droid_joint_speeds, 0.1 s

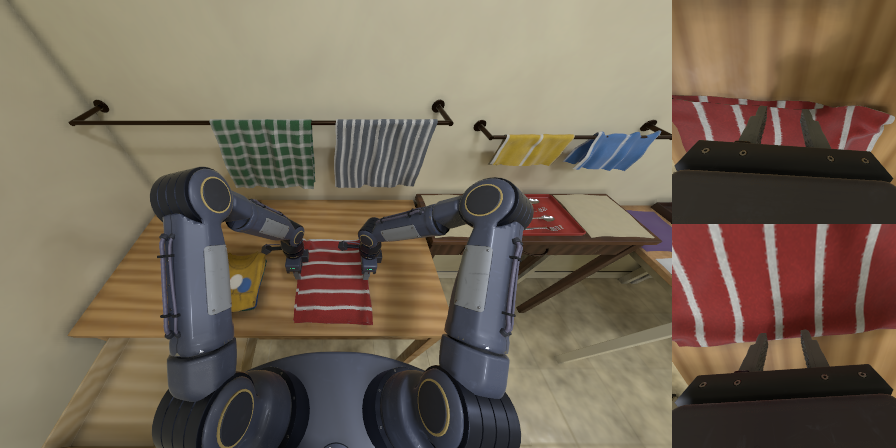R joints 5 56 20 100 -57 45 -34, 466 -108 861, 0 0 -100, 100 -1 0, 44. L joints -9 52 -4 101 -32 33 124, 469 138 858, 0 0 -100, 100 -1 0, 45. Torso joints 585. Base. Head 0 49. Camera 52 0 1596, 66 0 -75, 0 -100 0

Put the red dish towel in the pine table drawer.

[0.00, 0.01, 0.00, -0.01, 0.00, 0.01, -0.03, 0.60, 0.00, 0.00, 0.00, 0.00, 0.00, 0.00, 0.00, 0.59, 0.000, 0.000, 0.000, 0.00, 0.00, 0.00]
